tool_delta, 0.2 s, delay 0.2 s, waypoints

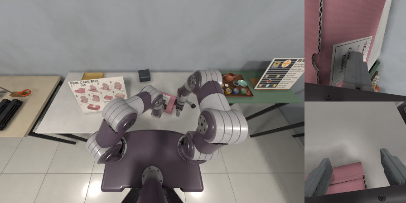R 221 752 351, 10 99 -11, -43 -6 -90, 86. L 99 781 456, 31 56 77, 21 -83 52, 0. Base. Head 0 60. Camera 867, 0 87 50, 100 0 0

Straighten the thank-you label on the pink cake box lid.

R500502499 L500512515500500500501 B500500500
